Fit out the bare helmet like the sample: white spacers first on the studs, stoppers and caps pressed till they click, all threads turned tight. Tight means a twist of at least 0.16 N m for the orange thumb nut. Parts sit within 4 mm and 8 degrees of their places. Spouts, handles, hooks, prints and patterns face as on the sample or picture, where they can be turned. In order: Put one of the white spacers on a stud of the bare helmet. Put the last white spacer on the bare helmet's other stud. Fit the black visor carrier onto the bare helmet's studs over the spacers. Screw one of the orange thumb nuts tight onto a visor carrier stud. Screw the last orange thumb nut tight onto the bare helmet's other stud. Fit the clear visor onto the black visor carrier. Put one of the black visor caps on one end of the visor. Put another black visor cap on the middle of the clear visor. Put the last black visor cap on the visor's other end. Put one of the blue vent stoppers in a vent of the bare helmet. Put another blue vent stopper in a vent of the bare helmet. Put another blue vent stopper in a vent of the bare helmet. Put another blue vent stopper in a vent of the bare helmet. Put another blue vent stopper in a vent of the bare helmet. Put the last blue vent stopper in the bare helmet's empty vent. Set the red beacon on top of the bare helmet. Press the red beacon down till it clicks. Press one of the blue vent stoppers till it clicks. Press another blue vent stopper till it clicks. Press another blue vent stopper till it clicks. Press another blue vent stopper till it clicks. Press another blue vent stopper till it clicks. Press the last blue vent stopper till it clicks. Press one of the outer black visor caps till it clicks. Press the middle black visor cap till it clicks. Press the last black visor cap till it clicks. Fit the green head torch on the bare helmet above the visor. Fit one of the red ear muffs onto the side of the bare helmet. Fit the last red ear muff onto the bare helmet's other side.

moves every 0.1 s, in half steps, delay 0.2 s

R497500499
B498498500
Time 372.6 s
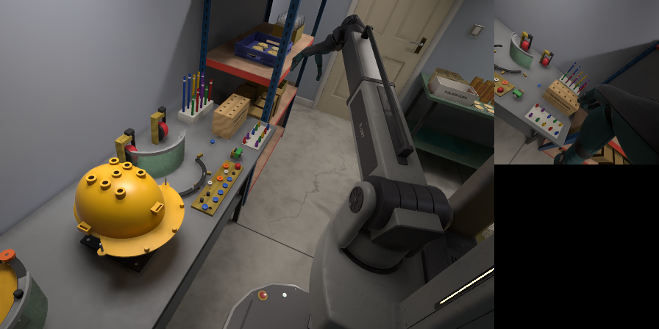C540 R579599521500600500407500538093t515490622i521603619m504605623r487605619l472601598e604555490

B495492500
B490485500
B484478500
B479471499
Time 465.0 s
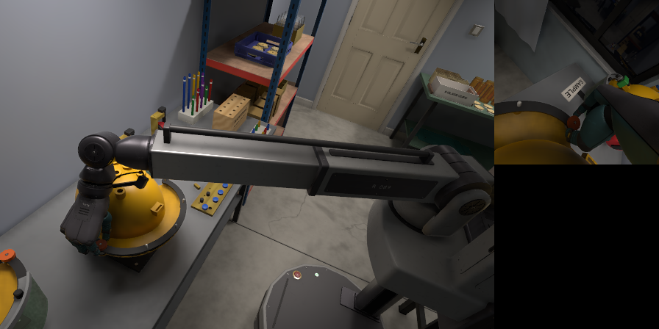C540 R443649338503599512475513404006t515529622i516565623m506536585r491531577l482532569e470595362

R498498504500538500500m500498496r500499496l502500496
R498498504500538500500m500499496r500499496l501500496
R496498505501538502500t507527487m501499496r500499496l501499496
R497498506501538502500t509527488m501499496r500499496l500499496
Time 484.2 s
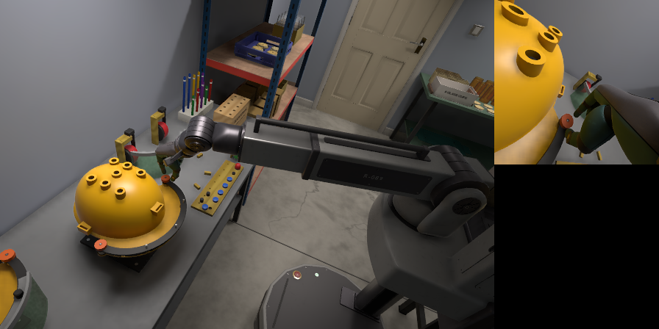C540 R465648400503600497423504564013t511523622i515567623m506536586r492531578l482532570e512596384

R523500468t505506499i500501500
R540500504t502502500
R538500536t500501500
R511500547i499494499
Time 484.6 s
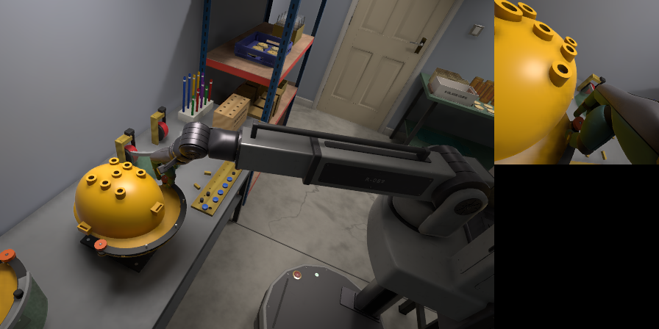C540 R467648394502600498423503564013t516527622i516574623m506536586r492532578l482532570e515596380

R479500536i500491499
R461500500i500497500m500500501
R463500469i500501500
R490500459
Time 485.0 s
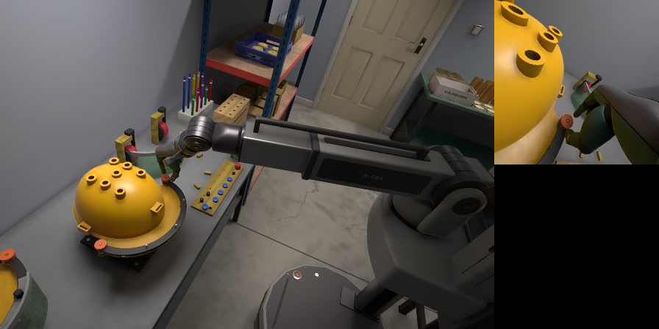C540 R465648400503600497423504564013t512523622i515567623m506536586r492532578l482532570e512596384

R522502471t504506499
R541500503t501502500
R538500533
R511500547t500499500i499493499
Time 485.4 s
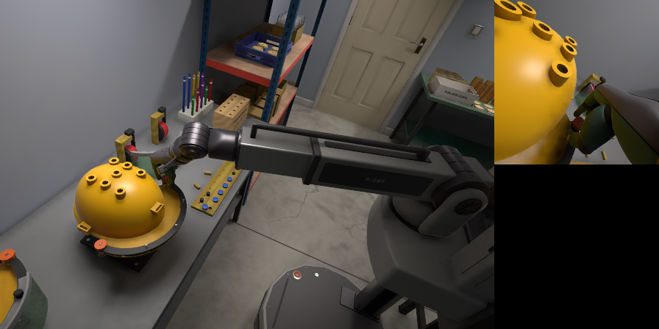C540 R467648394502600498423503564013t515527622i516575623m506536587r492532578l482532570e515596380

R479500536i500491499
R459500501i500497500
R461500470
R492500458t503504499i500501500
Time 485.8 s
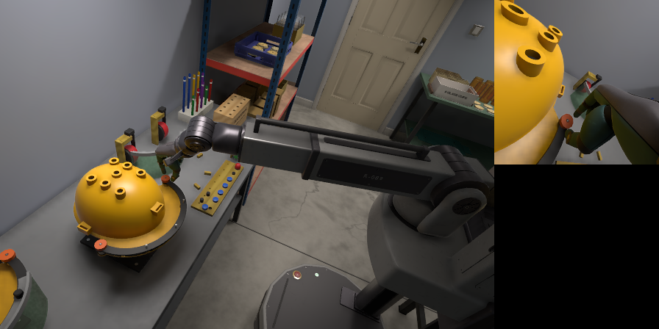C540 R465648400503600497423504564014t512523622i515567623m506536587r492532578l482532570e512596384

R524500470t504507499i500501500
R541500503t501502500
R536500534
R511500547i499493499
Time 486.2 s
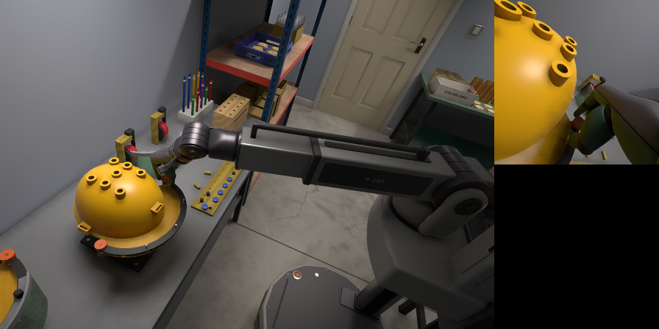C540 R467648394502600498423503564013t515527622i516575623m506536587r492532578l482532570e515596380

R479500536i500491499
R461500500i500497500
R463500469i500501500
R492500458
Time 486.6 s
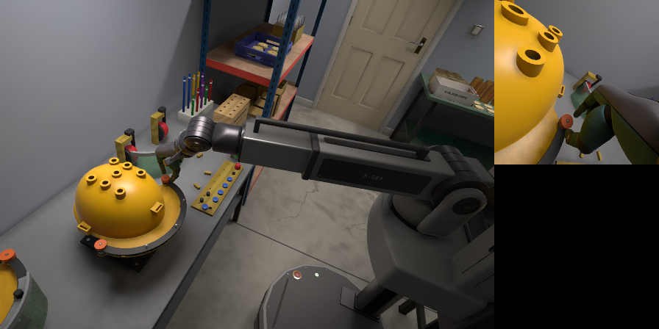C540 R465648400503600497423504564013t511524622i515567623m506536587r492532578l482532570e512596384

R521502469t507506499
R539500503
R536500534t500501500
R512500548i499495499
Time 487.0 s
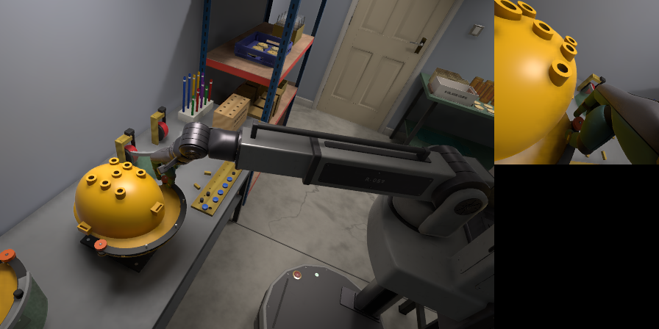C540 R467648394502600498423503564012t516527622i516573623m506536587r492532578l482532570e515596379

R485500541i499491499
R463500504i499496499
R463500469i499500500
R492500456
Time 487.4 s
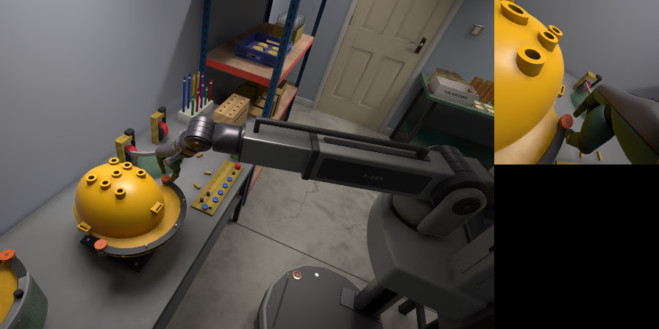C540 R465648400503600497423504564013t511524622i516567622m506536587r492532578l482532570e512596384

R521500462t509506499
R535500493t504503499
R532500518t501500500
R521502524
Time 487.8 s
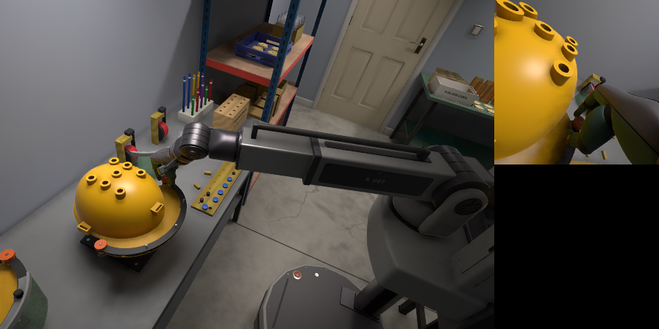C540 R467648393502600498423503564012t516527622i516574623m506536587r492532578l482532570e515596379

R516502519i497490499
Rt499500500i496489499
Ri496487499
Ri496485498
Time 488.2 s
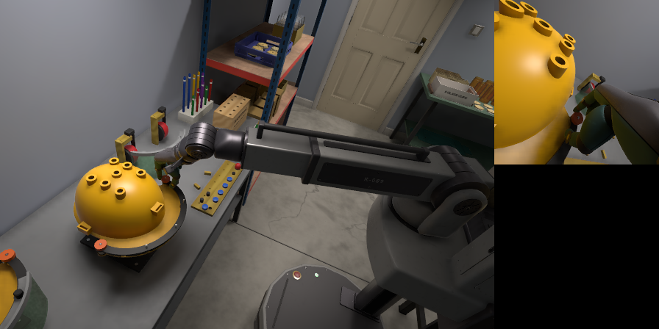C540 R468648394502600497422503563015t515527622i519577624m506536587r492532578l482532570e517596380

Ri496484498
Ri496482497
Rt500501500i495494499
R504502519502506499500t501515496i497490499m500499497r500499497l501500499
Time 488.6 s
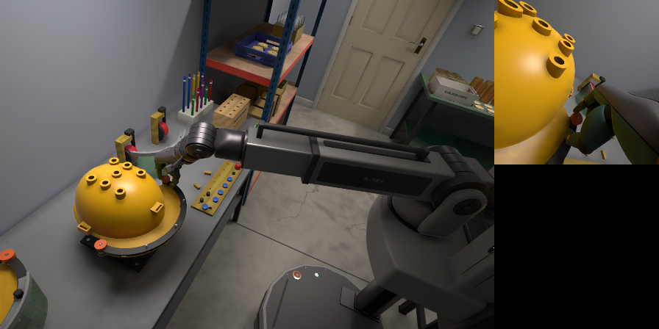C540 R468648394502600497422503563014t515527622i519576624m506536587r492532578l482532570e517596380

R493502523505502501500t504530487i500473495m500498496r500499496l501499497
R491502519505468501500t500495501i498501500m500501500r499500500l500500501
R499502514503426501500t499486503i497501500m500501502r500500501
R501504513500404500500t498485503i497503500l500501502
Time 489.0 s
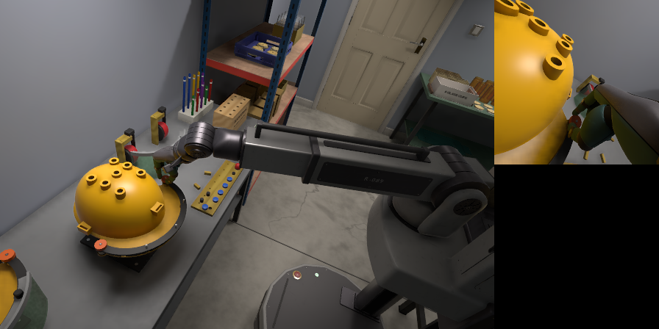C540 R467648396501600500416501554000t517536619i519567623m506535584r492531576l482531569e516597383

R501502509500396500500t499492501i497500499
R498500504500396500500t499497500i497500499
R497500502498396501500t500501500i499500500
R498498504498394501500
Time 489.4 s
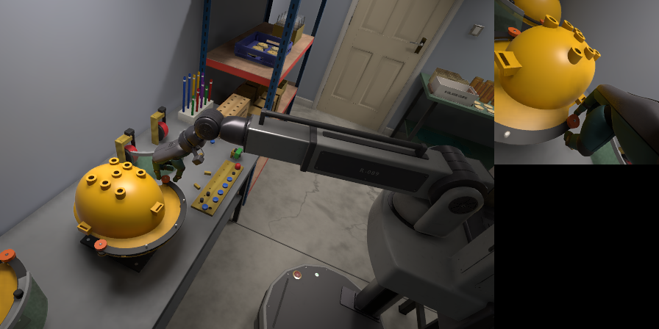C540 R467649397502600501402502482016t515523622i515571623m506536587r492531578l482532570e517597400

R498498504497394499500
R498498504497394499500t500501500
R498500504497392499500
R500500504497392499500
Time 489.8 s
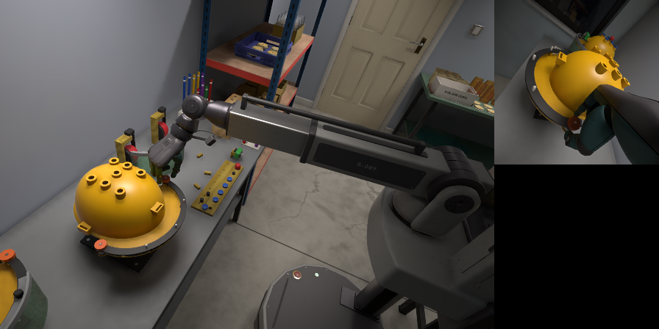C540 R467648397500600502445501417014t515524622i515571623m506536587r492531578l482532570e503597415

R499500503497396499500
R499500503499430503500
R499500503499472510500
R501500502498494508500
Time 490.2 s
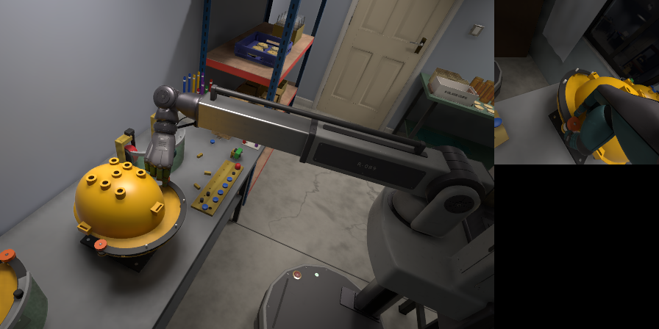C540 R467649397498600501511501401014t515524622i515571623m506536587r492531578l482532570e485598418

hold
hold
R500498504t500503500i501494500
Rt500506500i501492499
R502498503t500509500i501493499
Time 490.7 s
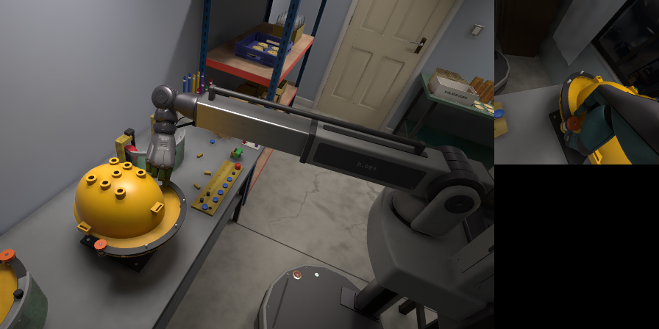C540 R467649397494600500514501401014t515524622i515571623m506536587r492531578l482532570e486598418

R501500502500502500500t500508500i500501500
R501500502500514500500t501506498i501492499m500500499r500500499l501500500
R501500502498528501500t502516493i503480495m500498496r500499496l501499497
R501500502498536501500t503526487i505469489l502499496
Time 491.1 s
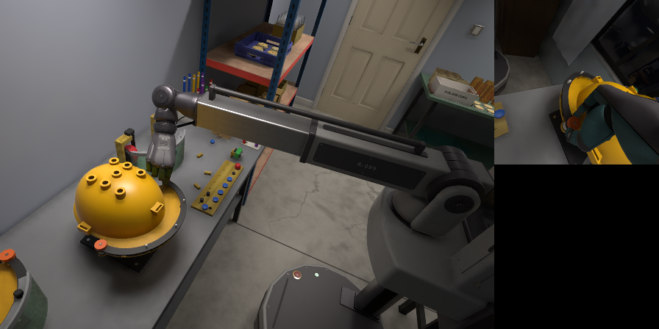C540 R467649397494600500512501401006t515530623i515566623m506536587r492531578l482532570e487597418

R501498502500536500500t504526488m500498496r500499496
R499498503500536500500t506528488i504470489m500498496r500499496l502499496
R499498503501536502500t508528488i503471489m501498496r500499496l501499496
R499498503501536502500t509528487m501499496r500499496l501499496
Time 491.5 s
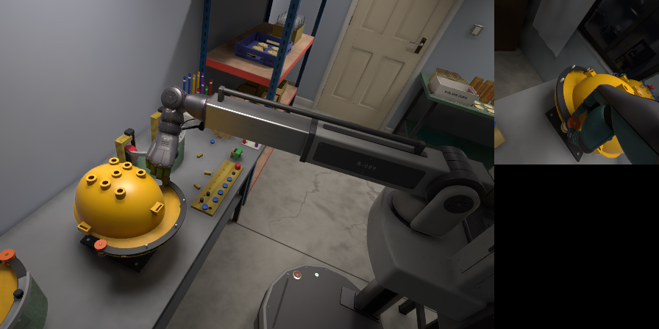C540 R467649397494600501486500401003t512531621i518563623m506534582r492530574l483531566e494598418

R499498503500536500500t510528487m500499496r500499496l501500496
R500498504500536500500t513529487m500499496r500499496
R498498504501534502500m500499496r500499496l500500498
R498498504501526502500t514529487m500499496r500499496l500500498
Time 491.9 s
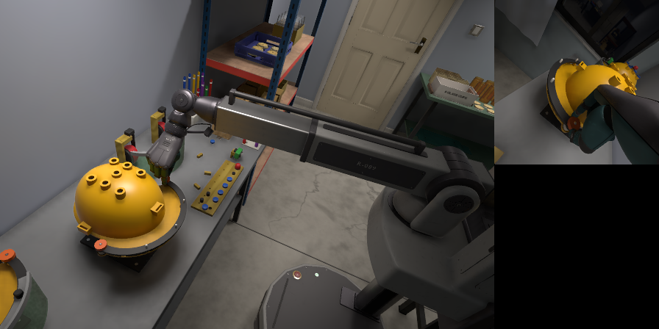C540 R467649397495600502460500409002t509531621i518563623m507532577r492529570l484530561e502598416

R497498506501518502500
R497498506501514502500t515529486m500500497r500500497l500501499
R497498506501512502500
R497498506500512500500
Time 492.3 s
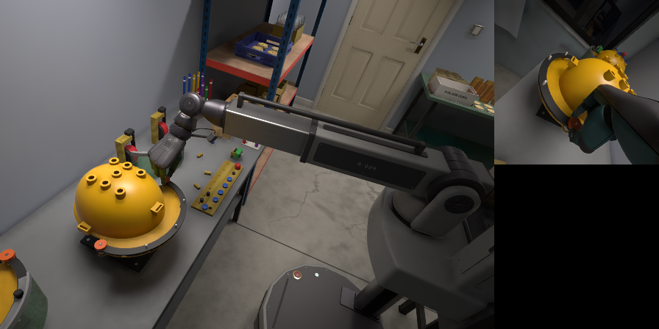C540 R467649397495600503445500417001t510531621i518563623m507531573r492528566l483530558e506598414

R497498506500514500500t515529486m500501498r499501497l501500500
R497498506501514502500
R499500503500496500500
hold
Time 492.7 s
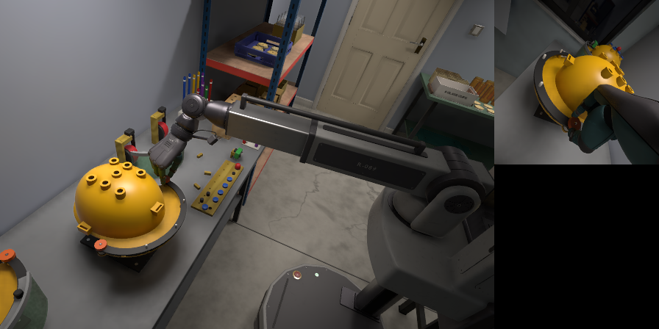C540 R467649397496600504437500422001t511531621i518563623m507532570r492529565l483531557e508598412

Rt515529486
hold
R499500503500500500500
Rt508517494i500483495r500500499l500501500
Rt500502500i500499500r500500499l500501500
Rt499500500i500501500r499500500l500499500
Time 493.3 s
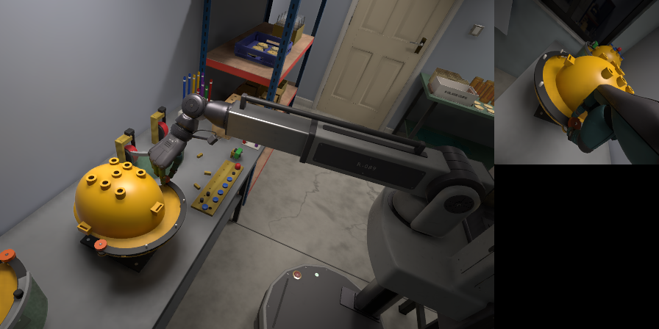C540 R467649397496600503440500420001t514531621i518563622m507532569r492529564l483531557e507598413

Rt501500499i501501500r500500501l500499500
Rt501500499r500500501
Rt501499499i500501500r500500499
Rt501496500i500504500r500500499
Rt502493500i498510500m500501508r500501506l501499505
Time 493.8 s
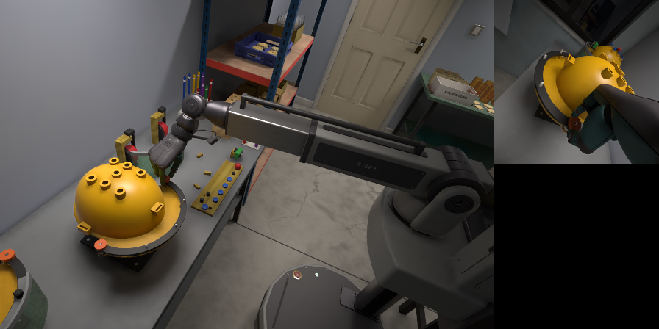C540 R467649397495600503440500420005t512529621i518565623m507532569r492529565l482530556e507598413

Rt502495501i498511500m500501511r500501507l500501509
Ri497505500m500503512r500501505l500501506
R501494502i498499500m499503509r500501503l500502508
R501480502i499497500m499502506r499501503
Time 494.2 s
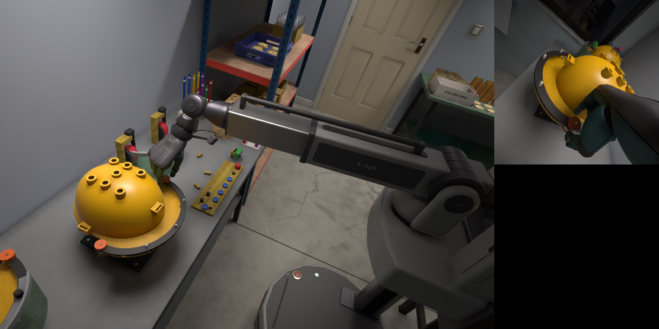C540 R467649397495600503440500420016t514523622i516575623m507534580r492530571l482530563e507598413

R500474504500502500500m500501503r499501503l500501506
R501480509500504500500m500501502r499501503l500501502
R499484514498510501500r500501503l500501502
R499484522499520503500r500500502l500501502
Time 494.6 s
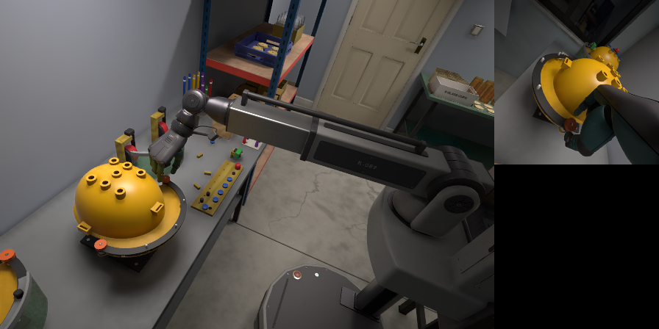C540 R467645397496600503439500421016t514523622i515572623m506536586r491531576l482531569e507594413

R500486528499528503500
R500488532499534503500
R501488537499534503500l501500501
R502490534498532504500
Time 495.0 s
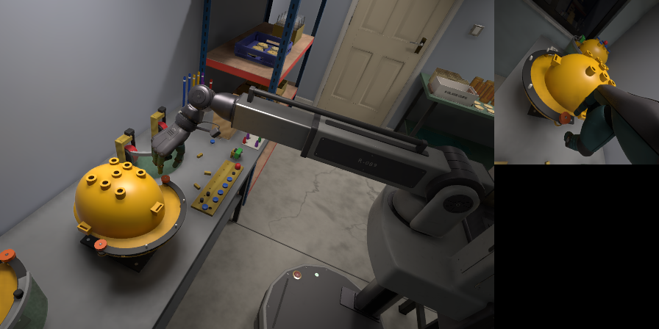C540 R467641403495600504424498435016t514523622i515572623m506536586r491531578l481532570e512592415

R503494528499528503500
R503498521499518503500
R501498513498510501500
hold
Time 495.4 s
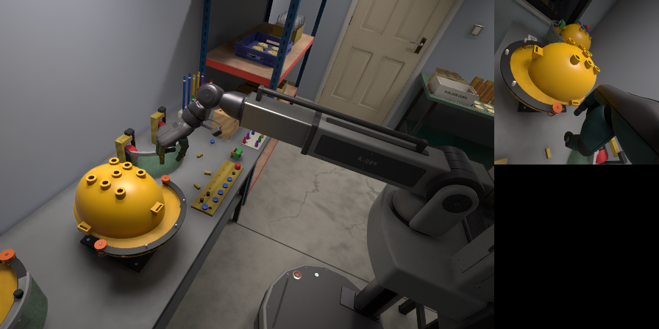C540 R468640409493600504413496451016t514523622i515572623m506536586r491531578l482532571e517591416

hold
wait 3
Rt501498500i500504500m500501503
Rt500488502i501514500m499511519
Rt500477502i503523498m498533533
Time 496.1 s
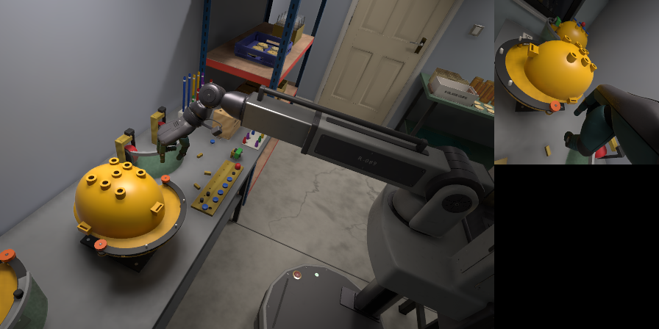C540 R467640410493600503412496453017t515522622i515573623m506537587r491531578l482532571e517591417

Rt500473500i507525496m500555531
Rt501479498i506518496m501554517
Ri505509498m501536504
Rt500495499m501517499
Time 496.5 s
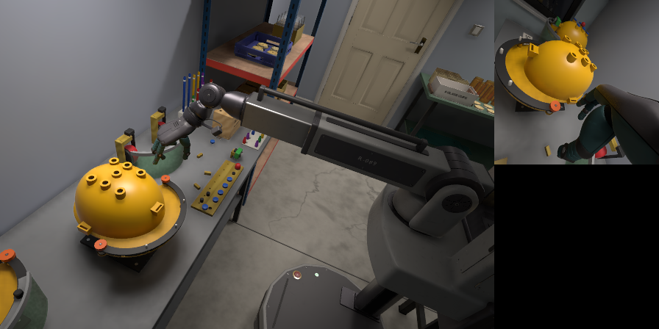C540 R467640410493600503412496453084t515495623i521600620m505588624r491531578l482532571e517591417

hold
R499500503500502500500t500501500i500499501m500499500
R499502505500506500500t500505500i500496501m500494500
R497504511500510500500t500508500i500493502m500490500
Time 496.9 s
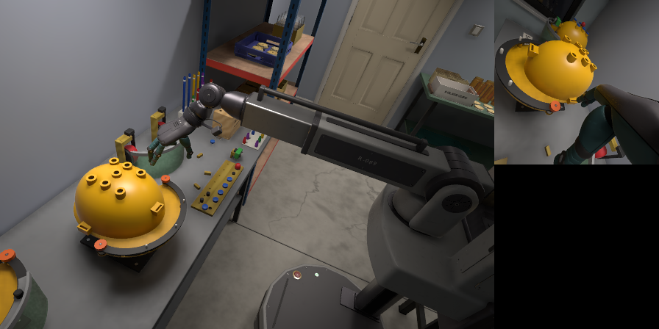C540 R467640410493600503412496453093t515490622i524603619m506604623r491531578l482532571e517591417

R494506517499516503500t500510500i500491503m500489500
R493508523499522503500t500511500m500489500
R491510528499528503500t500511500i500493502m500489500
R491512531499532503500t500511500i500492501m500489500
